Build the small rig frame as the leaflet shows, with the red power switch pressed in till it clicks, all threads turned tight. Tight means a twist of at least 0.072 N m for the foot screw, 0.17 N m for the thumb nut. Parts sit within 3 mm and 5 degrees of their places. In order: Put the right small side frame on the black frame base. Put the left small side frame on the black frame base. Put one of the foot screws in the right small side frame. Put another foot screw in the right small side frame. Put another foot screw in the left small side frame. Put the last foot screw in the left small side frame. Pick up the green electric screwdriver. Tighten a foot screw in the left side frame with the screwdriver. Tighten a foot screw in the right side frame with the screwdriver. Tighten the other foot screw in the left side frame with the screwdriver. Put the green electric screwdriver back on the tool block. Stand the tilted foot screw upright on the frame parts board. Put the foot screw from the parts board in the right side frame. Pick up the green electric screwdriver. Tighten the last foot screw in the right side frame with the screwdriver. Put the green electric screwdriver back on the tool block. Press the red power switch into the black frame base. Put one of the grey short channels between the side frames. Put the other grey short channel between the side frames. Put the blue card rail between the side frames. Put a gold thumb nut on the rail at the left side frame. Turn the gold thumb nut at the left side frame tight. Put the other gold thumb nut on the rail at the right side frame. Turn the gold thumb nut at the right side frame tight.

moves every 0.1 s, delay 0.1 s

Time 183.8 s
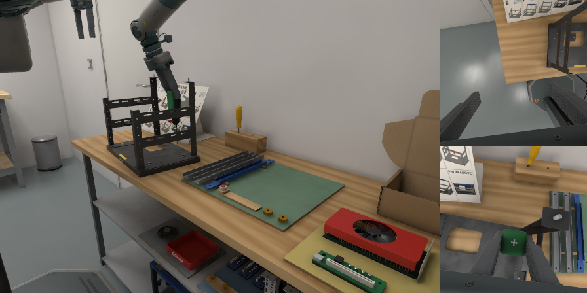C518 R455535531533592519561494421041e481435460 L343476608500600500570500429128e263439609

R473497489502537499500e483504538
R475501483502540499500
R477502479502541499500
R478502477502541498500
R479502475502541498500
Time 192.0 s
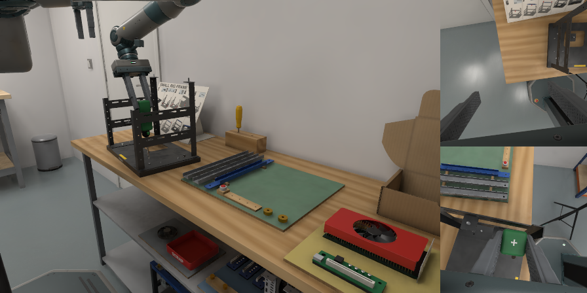C518 R432541501529590467425500434041e475446477 L343476608500600500570500429128e263439609

R478487533502472500500e475488535
R472485541502465500500e472485538
R468484546502461500500e469484539
R466484548502459501500e468485536
R465486549502459501500e469487533
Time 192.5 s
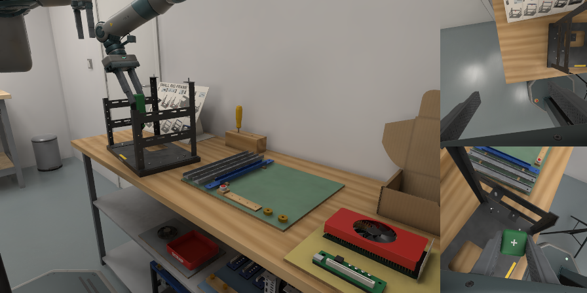C518 R421536517540590485462501407041e464441492 L342477608500600500570500429128e263439609

R464488549502459501500e471488529
R463491550502459501500e473490526
R462494550502459502500
R461497550502458502500
R460499550502458502500
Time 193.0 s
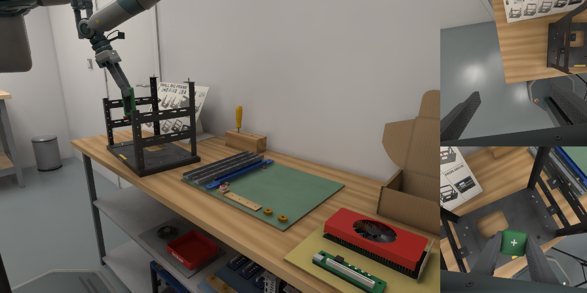C518 R409533535540591507511503401041e455438501 L343477608500600500570500429128e264439609

R460502550501459502500
R460506549501462502500
R464515544501472502500
R470521536
R480519523
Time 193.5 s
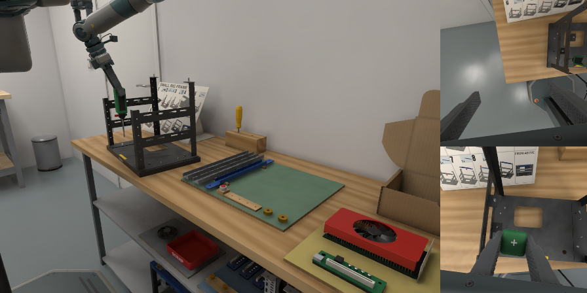C518 R394536554529592526557505418041e447439508 L343476608500600500570500429128e264439609

R490511512501498500500
hold
hold
R500499498
hold
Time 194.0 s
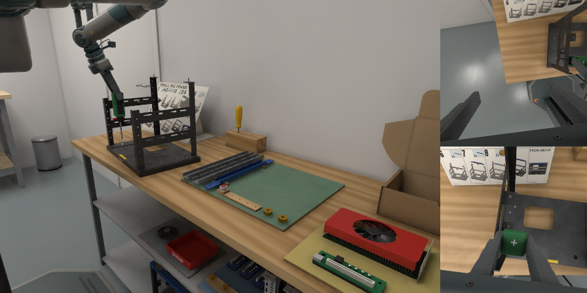C518 R390540559528592527560505420041e443444511 L343476608500600500570500429128e264439609

hold
R499503498
R499507497
R499510497
R500510498
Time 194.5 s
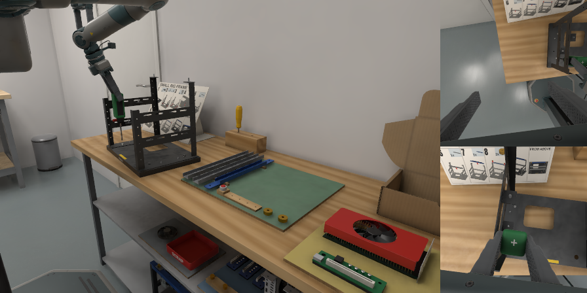C518 R390543559528592527560505420041e443445512 L343477608500600500570500429128e264439609

R500509498
R500508498
R500507498
R500507498
hold
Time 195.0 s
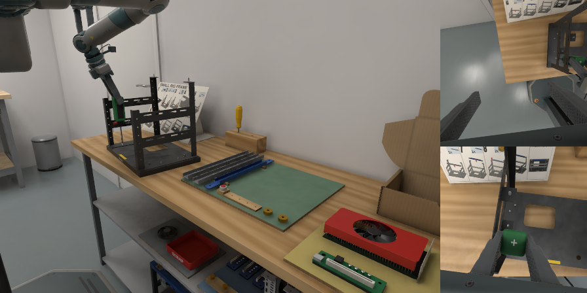C518 R390545559529592528560505420041e442447512 L343476608500600500570500429128e264439609

hold
hold
hold
hold
R501507498
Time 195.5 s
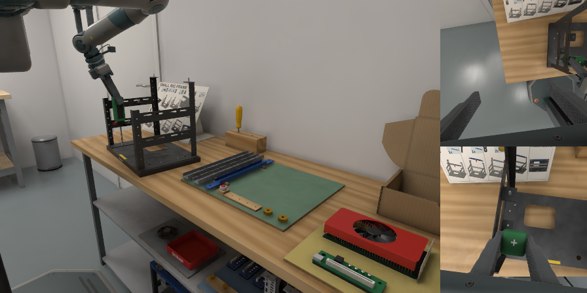C518 R390545559529592528560505420041e442448512 L343477608500600500570500429128e264439609

hold
hold
hold
R501507499
hold
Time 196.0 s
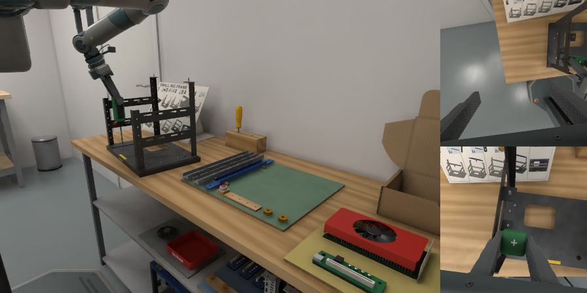C518 R390546559529592528560505420041e442448512 L343477608500600500570500429128e264439609

hold
hold
hold
hold
R500506498
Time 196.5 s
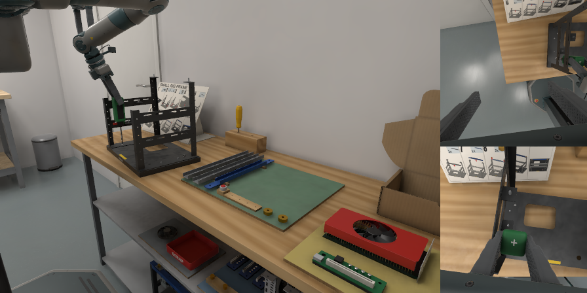C518 R390546559529592527560505420041e442448512 L343476608500600500570500429128e264439609

hold
R500506498
hold
hold
R501506498
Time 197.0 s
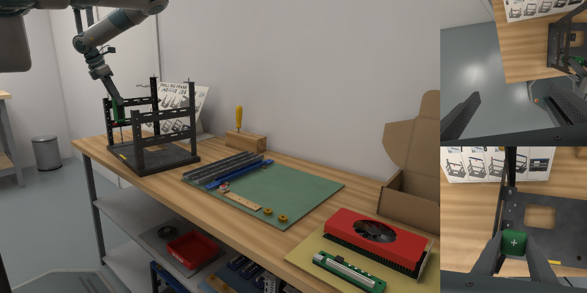C518 R390546559529592528560505420041e442448512 L343476608500600500570500429128e264439609

hold
hold
hold
hold
hold
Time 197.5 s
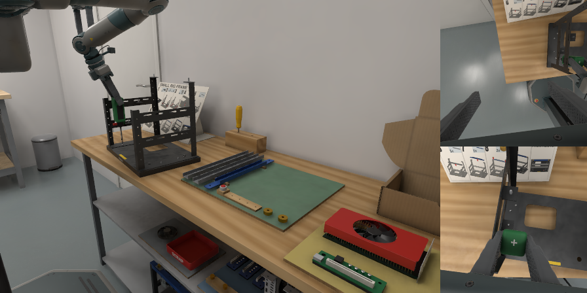C518 R390546559529591529561505421041e442448512 L342476608500600500570500429128e264439609

hold
R502506498
hold
hold
hold
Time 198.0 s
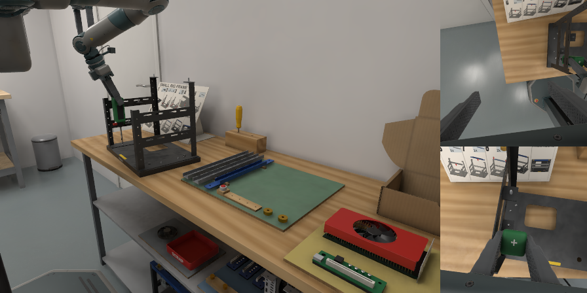C518 R390546559528592528561505421041e442448512 L343476608500600500570500429128e264439609

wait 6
R501503498500501501500
R501500498500500501500e499498500
R500499498500497500500
R500497498500494500500
R500495498500494500500
R500491498
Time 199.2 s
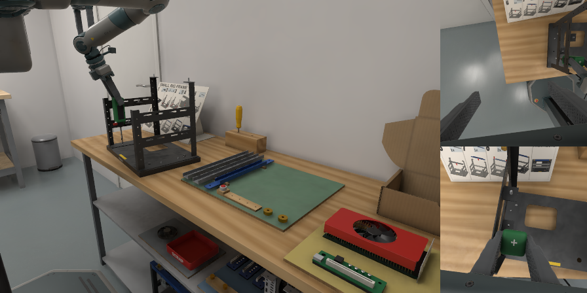C518 R390546559527592529564506423041e443447512 L343477608500600500570500429128e264439609

R500486498
R499483498
R499487498
hold
R500495499
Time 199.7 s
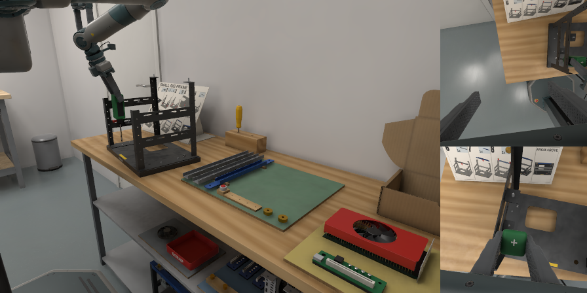C518 R390542559526592530566505425041e443443511 L343476608500600500570500429128e264439609

hold
hold
hold
R514491494
R529484490
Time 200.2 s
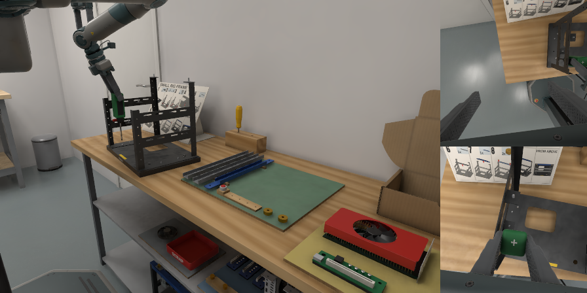C518 R390541559526592530566505425041e444443510 L343477608500600500570500429128e264439609

R546475485500499499500
R557471482
R564471482499499499500
R568474484
R571477488
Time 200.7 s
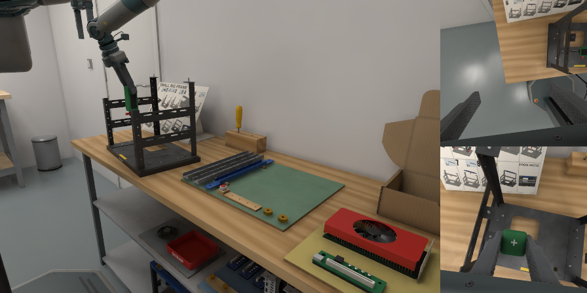C518 R409532554527592529566505425041e456436498 L343476608500600500570500429128e264439609

R572481491e537484447
R574484494500499499500
R574487495
R575489496499499499500
R575491497
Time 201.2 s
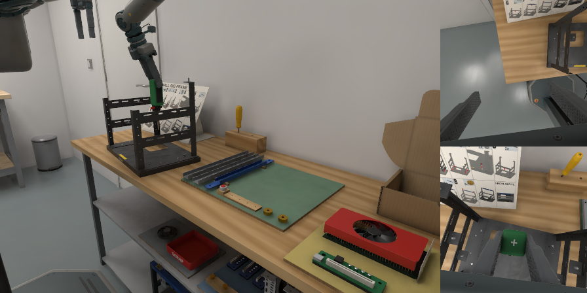C518 R440526551527592529567504426041e474429473 L343477608500600500570500429128e263439609

R576492498
R576492499500500498500
R576492498e514502467
R575492499e511503473
R575492499500499499500e510505476
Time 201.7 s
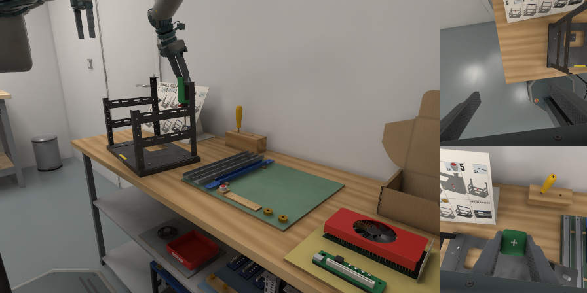C518 R467524551527592528568502426041e480430461 L343477608500600500570500429128e263439609

R576493500e508507481
R576494500500499499500
R576494501
R575495502500499498500
R575495503
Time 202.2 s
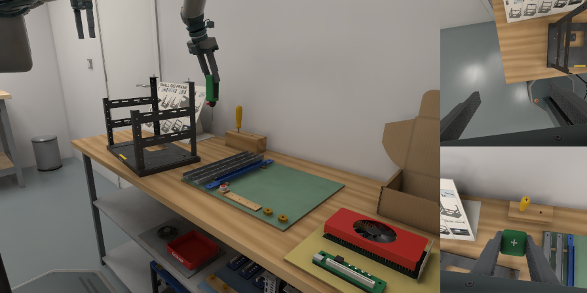C518 R499522553527592528569501427041e483433452 L343477608500600500570500429128e263439609

R575497504
R575497505
R573501505500500499500
R569505505
R553517503500500498500
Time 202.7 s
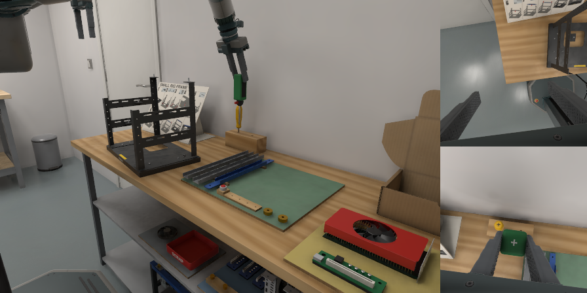C518 R528522555527592527569501428041e484442457 L343476608500600500570500429128e263439609

R535527502500500498500
R518525500
hold
hold
hold
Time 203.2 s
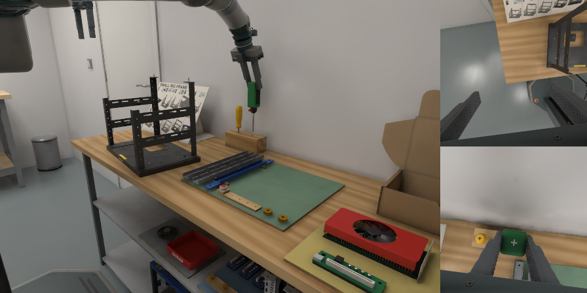C518 R538530556529592527569499428041e483449461 L343477608500600500570500429128e263439609

hold
hold
R498504499
R497509499
R497515499
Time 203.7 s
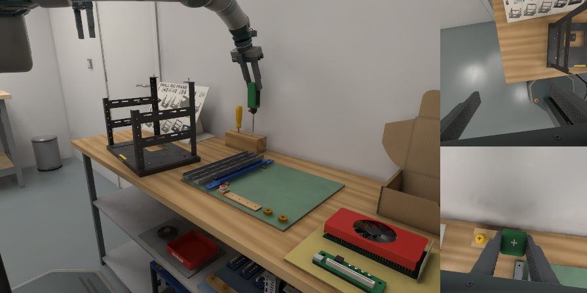C518 R538532556529592527569499428041e483450462 L343477608500600500570500429128e263439609

R497520499
R498527499
R498534499
R498539498e494525513 Le503501501
R499538498e495524514
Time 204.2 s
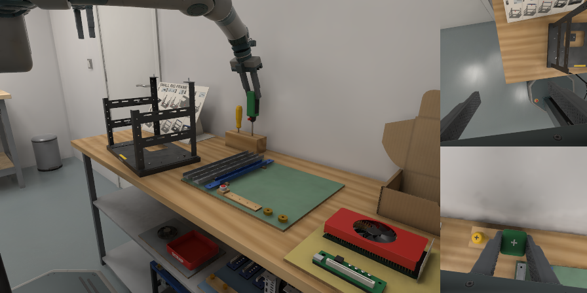C518 R537543556529592527569499428041e482456463 L343476608500600500570500429128e263439609

R499528498
hold
hold
hold
hold
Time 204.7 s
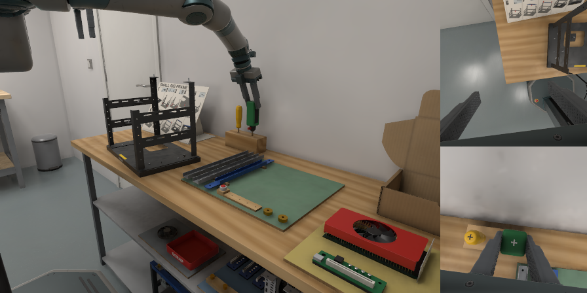C518 R537550556529592527569499428041e481460465 L343476608500600500570500429128e263439609

hold
R499499499500500501520
hold
hold
hold
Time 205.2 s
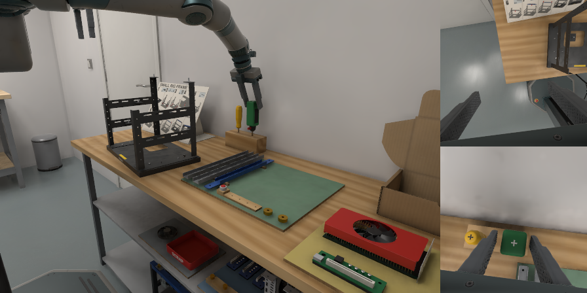C518 R537550556528592527569500428061e481460465 L343477608500600500570500429128e263439609

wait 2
R496490495
R494481493
R491470489
R489463488
R490459491500503500500
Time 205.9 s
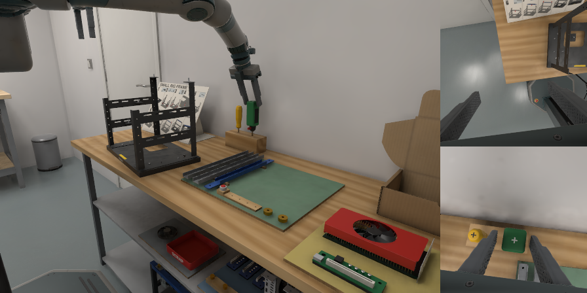C518 R536546555528592527569500428061e482457462 L343477608500600500570500429128e263439609

R493456495500507499500
R497457501501515499500
R500459504502522498500
R501465506502524498500
R501471505501522497500
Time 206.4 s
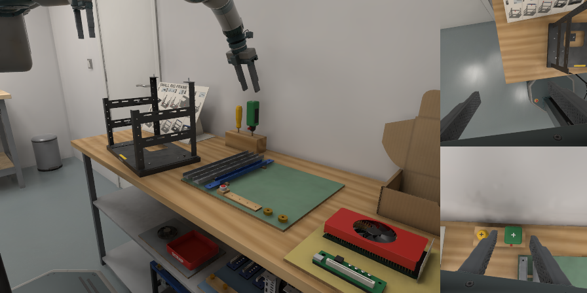C518 R534530554533591524560500420061e483446460 L343476608500600500570500429128e263439609

R501480503501516498500
hold
hold
R500497498
hold
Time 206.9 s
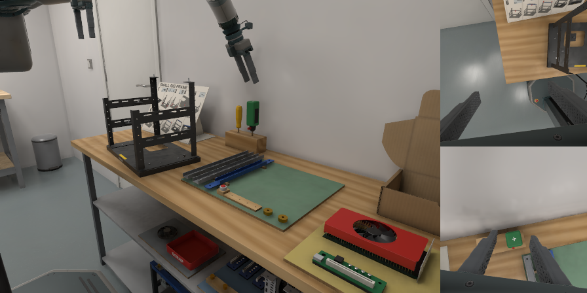C518 R534523556539590518542500409061e481441465 L343477608500600500570500429128e263439609

hold
hold
hold
B499504499
B496514494
B491529488
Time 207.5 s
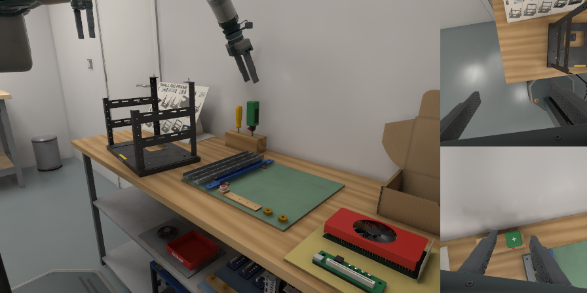C518 R534523555539590518542500409061e479441465 L343476608500600500570500428128e262439610

B488543483
B485552480
B484556479
B485553480
B488544483
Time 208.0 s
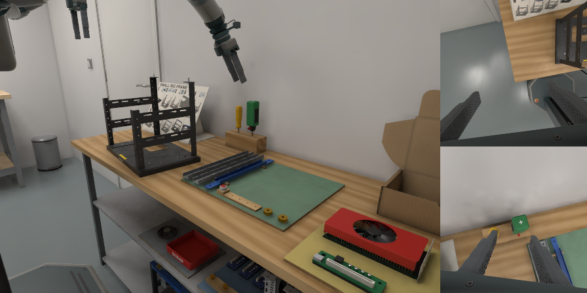C518 R517522555541590515536500407061e456441468 L329477620500600500565500424128e250439628

B491531488
B496516493
hold
hold
hold
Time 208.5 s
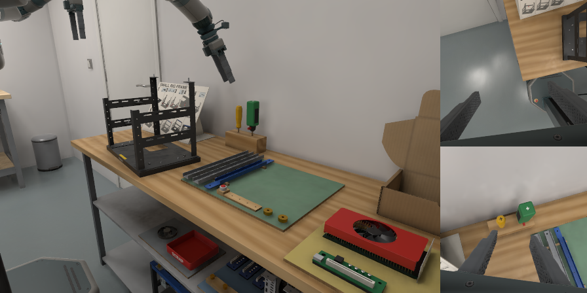C518 R511523555541590514532500405061e449441469 L326477626500600500562500422128e248439635

hold
hold
hold
hold
hold
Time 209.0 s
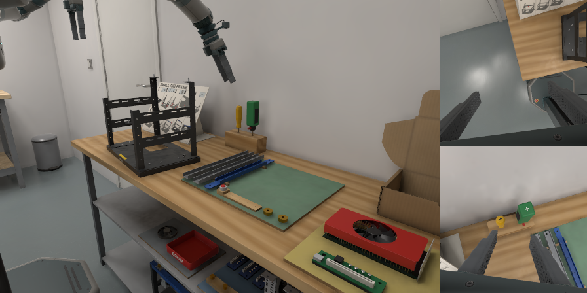C518 R511523555541590514533500405061e449441469 L325477626500600500563500422128e247439635

hold
hold
hold
hold
hold
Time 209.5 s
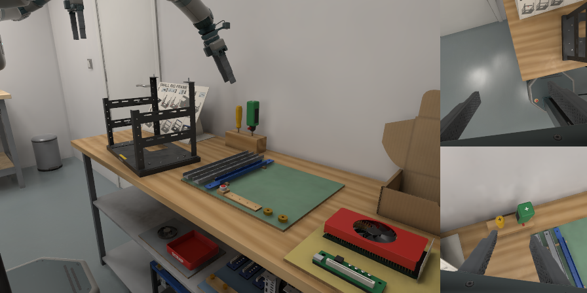C518 R511523554541590514532500405061e449441469 L326477626500600500563500422128e247439635

R488506493500509499460
R476513486501519498460
R463520480501529496463
R455525476501535495500
R452530477500538495500
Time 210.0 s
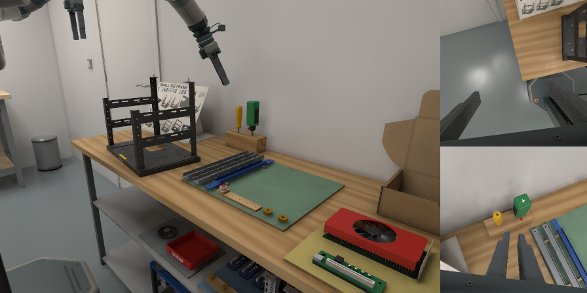C518 R504527551545589506513500401016e448439470 L326477626500600500563500422128e247439635

R453535478500540495500
R456540480499540495500
R458544482499540495500
R460545484498539496500
R461546485497539496500
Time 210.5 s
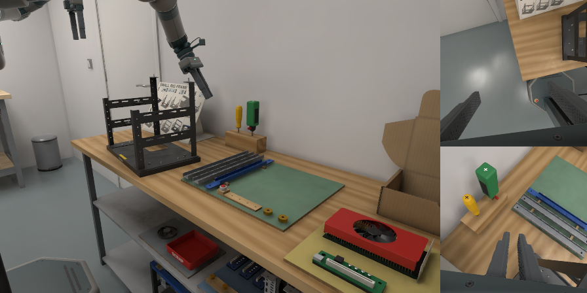C518 R486542544547586481461500408016e444447482 L326477626500600500563500422128e247439635

R461546485497539496500
R462547485497538496500
R463548484497538496500
R466548481496537497500
R470547476496537498500
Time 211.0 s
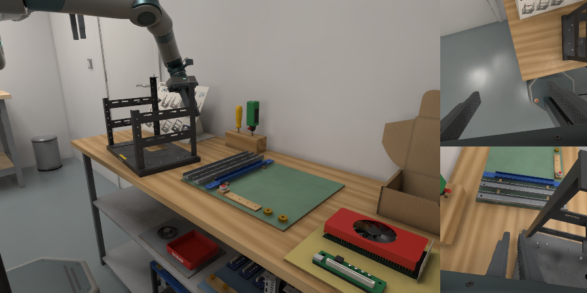C518 R473559539536583457424500435016e439460494 L326477626500600500563500422128e247439635

R475546471496536498500
R482545465497533498500
R488545461497528499500
R494544462498519499500
R498542467
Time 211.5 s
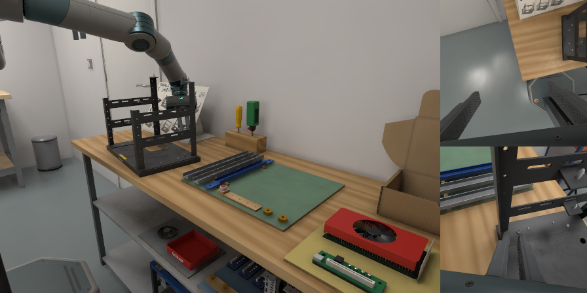C518 R464577528514580441403500477016e433479498 L326477626500600500563500422128e247439635

R500531477
hold
hold
hold
hold
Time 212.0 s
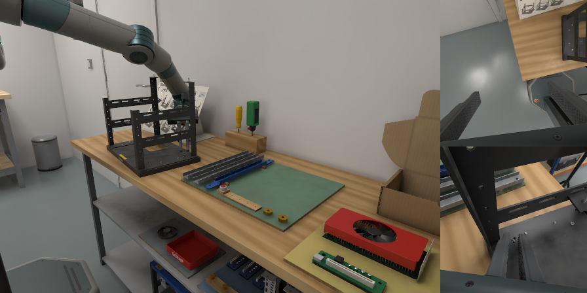C518 R464589520509579439401500486016e432487495 L326477626500600500563500422128e247439635

hold
R500503495
R500507492
R500510491
R500509492
hold
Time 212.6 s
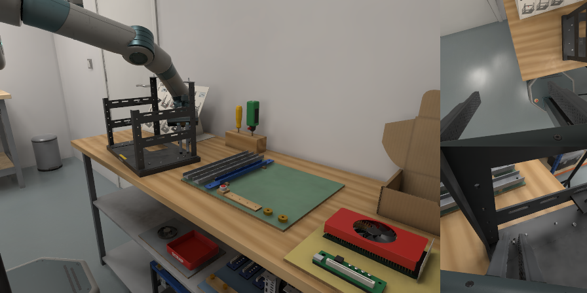C518 R464591518509579439401500486016e433488494 L326477626500600500563500422128e247439635

hold
hold
hold
R499500498500500500484
hold
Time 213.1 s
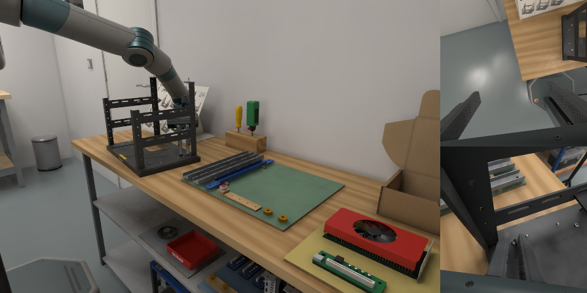C518 R464592518509579439401500486013e433489493 L326477626500600500563500422128e247439635

hold
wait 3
R500497499
R499495499
R499489502
R499482507
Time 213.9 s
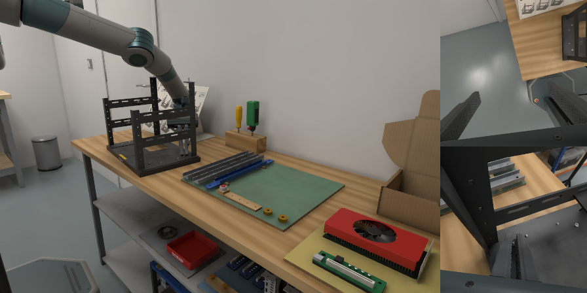C518 R464592518509579439401500486008e433489493 L326477626500600500563500422128e247439635

R498469517502498500500e502477509
R497456527505495501500
R496445537508491502500
R497440542510488503500
R497437545512485504500
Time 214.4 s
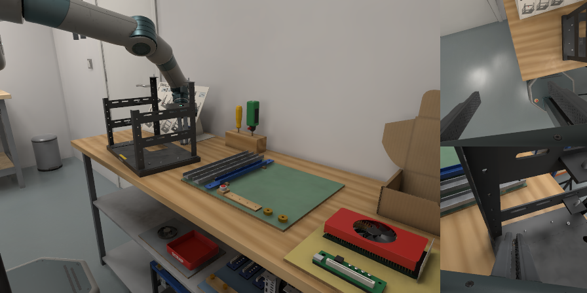C518 R463580525511581443402501481008e435479495 L326477626500600500563500422128e247439635

R497437546513484504500
R496436546514484505500
R495436547513484506500
R495436546513484506500
R495436547513484507500
